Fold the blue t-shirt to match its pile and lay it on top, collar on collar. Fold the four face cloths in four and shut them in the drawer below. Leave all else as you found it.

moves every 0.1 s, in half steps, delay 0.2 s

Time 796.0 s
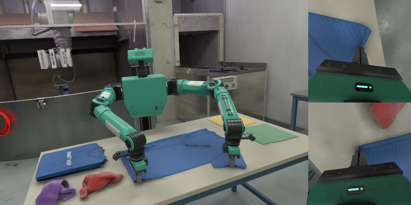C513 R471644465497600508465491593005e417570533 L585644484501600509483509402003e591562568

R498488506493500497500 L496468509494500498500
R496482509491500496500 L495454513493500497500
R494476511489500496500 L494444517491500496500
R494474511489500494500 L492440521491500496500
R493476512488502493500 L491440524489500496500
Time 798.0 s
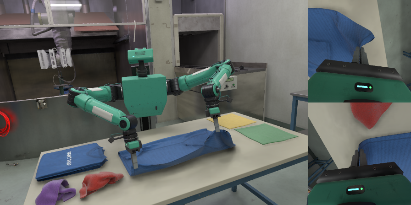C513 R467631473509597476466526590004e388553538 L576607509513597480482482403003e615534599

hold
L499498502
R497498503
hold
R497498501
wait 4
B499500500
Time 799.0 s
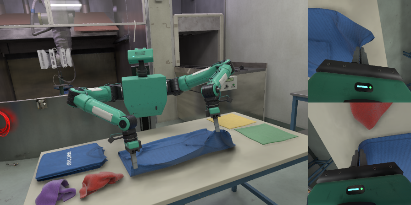C513 R467631473509597476466526590004e387553538 L576607509513597480482482403003e615534599

B491498500
B477495500
B462492500
R494490511 B452490500
B450489500
B455490500
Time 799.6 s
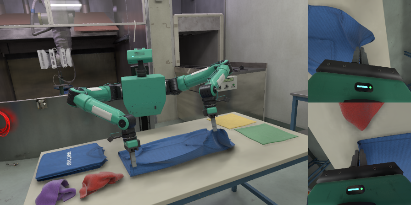C513 R463631485509597476466525590004e382552552 L572607520513597480482482403003e610534614

B466493500
B482497500
hold
hold
hold
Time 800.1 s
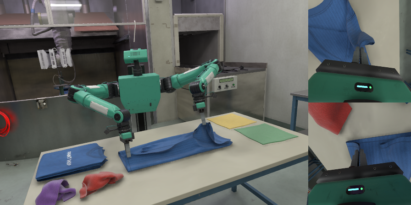C513 R456630502509597476466526590004e377553566 L565606538513597479482482403003e604534627

hold
hold
hold
hold
hold
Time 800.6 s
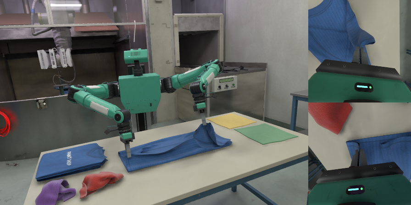C513 R456630502509597476466526590004e377553566 L565607538513597480482482403003e605534627

hold
hold
hold
hold
hold
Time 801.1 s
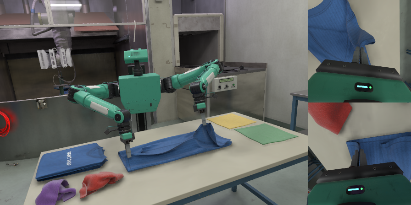C513 R456631502509597476466526590004e377553566 L565607537513597480482482403003e605534627

R499500504496500499500 L496500509496500499500
R498500506494500498500 L494504517493500497500
R497500507489500496500 L489508528489500496500e516516515
R495502509485500494500 L487510536487500495500e524524522
R495504513481500493500 L484516543481500495500e524524526
R495504513479500492500 L482522549477500493500
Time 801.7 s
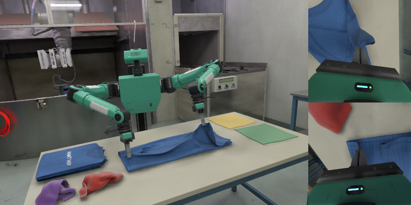C513 R456631502511595470466532589004e373552567 L564609541515595474482477404003e608536631

R495504513478500492500 L481528551478500492500
R496506511478500490500 L482528549478500492500e523540519
R496506511478500490500 L483532545478500492500e522546515
R496508511479500492500 L484534543478500492500e519550512
R494508511478500492500 L484536541476500491500e515564506
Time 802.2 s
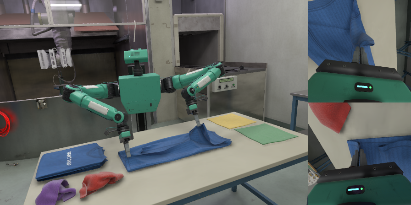C513 R455633505518586453470551581004e366553570 L560616554522587455479459411003e615544639

R496508511478500492500 L485538539476500491500e517570506
R496508509478500492500 L486542537476500491500e512566502
R496510509478500492500 L487544536478500492500e508570501
R495510509481500493500e490524503 L487540529479500492500e504568500
R497506507483500494500e488528504 L489534524483500494500e503558499
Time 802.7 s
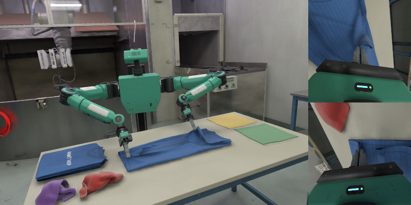C513 R454636508524573437474568569004e359560572 L556627564528573438475443422003e619562640

R498502506487500495500 L494524517487502495500e499544502
R498502506491500496500 L496516511491502496500e500534504
R497498501 L497506507
hold
L499498502
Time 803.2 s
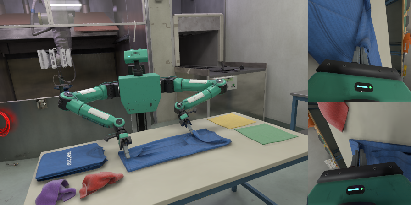C513 R454637509527564428477577560004e357565573 L554634569531563429472435430003e619573641

hold
hold
hold
hold
L500500500
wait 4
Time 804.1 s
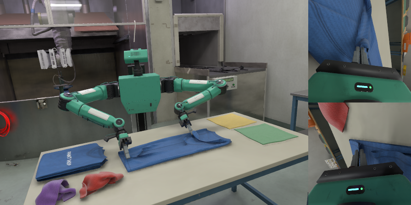C513 R454638509527564428477577560004e357565573 L554635568531563429472435430003e619573641

R499498502500500500518 L499498502500498500519
hold
hold
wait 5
R496496511502500501500 L496494511502500501500
R491490524506500502500 L492490522504500501500
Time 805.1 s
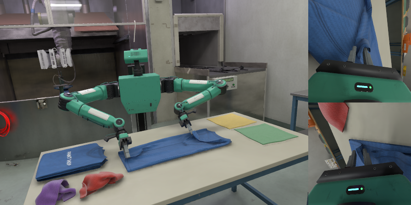C513 R454638509527564428477577560022e357565573 L554635568532563429473435429022e619573641

R486482537511500504500 L487482534507502503500
R484476541517500506500 L485478539513500505500
R487468534522500508500 L491470529521500508500
R489462524528500511500e512436502 L498464512524500509500e503462508
R493458519532500512500 L502462501528500511500
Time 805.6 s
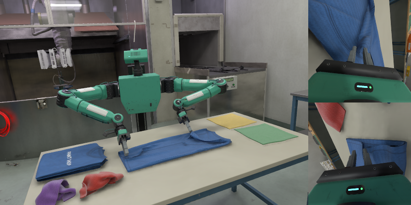C513 R451633517524574437474567569022e354557575 L551630576528572436475441423022e620570644

R494458515532500512500 L505462498528500511500
R496462511532498512500 L508464497528500511500
R498468510529492513500 L509466493529500509500
R500472506523484513500 L511474489528500511500
R499474502518478513500 L512482485528500511500
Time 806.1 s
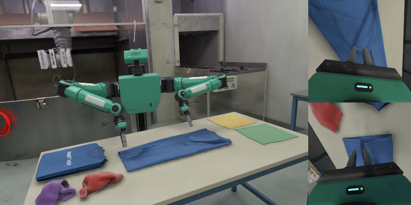C513 R449623521515591461466542584022e358544575 L553621575521588457479461410022e621561646

R499474497518476513500 L516492480528504511500
R502476494519474512500 L520496469526508510500
R503480493519474512500 L527498457524510511500e491490479
R502480488517474513500 L533498446524510511500
R504482484517474513500 L535498441522510510500
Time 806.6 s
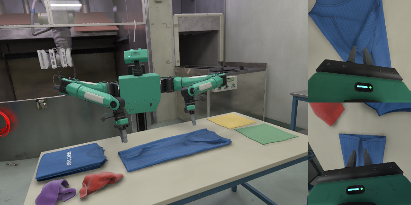C513 R450617520511598481443522579022e364542573 L559618567510598480478483404022e619559643

R504486482517474513500 L533498442518508509500
R504488482515478510500 L531498447515506506500
R503492486514482509500 L525498456513506505500
R500494489510486508500 L518498470509504504500
R501496492505490504500e527502491 L512498481506502502500
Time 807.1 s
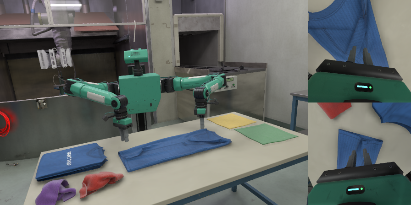C513 R451613515502600497426504567022e374543569 L567618552501600497471498404022e615559633

Re517498496 L505496491
hold
hold
R497498501500500500500 L497498501
hold
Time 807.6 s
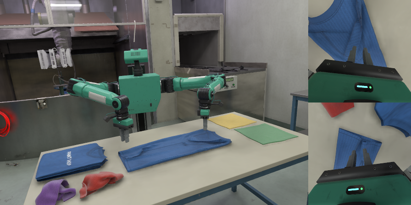C513 R452613514501600500423501563022e377542568 L569618549500600500470500405022e614559631

hold
hold
L494504500500504500492
L487514495500506500500
L478528492500510500494e486504475
L472540489498514499500
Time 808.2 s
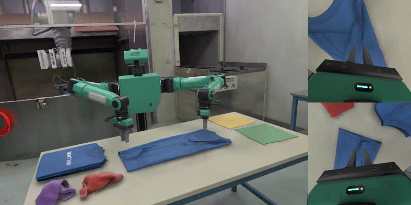C513 R452613513500600500423500563022e377542568 L568619549500600500469500405014e613560630

L471552491498518499500
L471562491500520500500
L477560493500514500500
L484554498500506500500
L490538503500502500503
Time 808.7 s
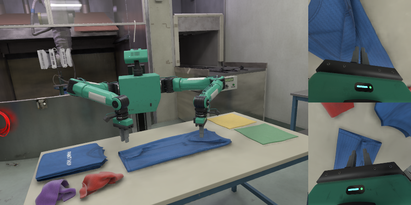C513 R452613513500600500423500563022e377542568 L562633546500600500455500411007e610565624

L494524504498500499503
L499512508
L505502515
L512498524500500500497e511494515
L517498534
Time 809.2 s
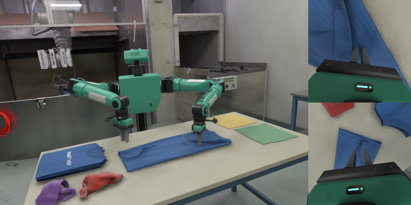C513 R452613513500600500423500563022e377542568 L560641547500600500454500411009e610568624

L520498542500500500504
L525498548
L525496548
L524496550
L524498550
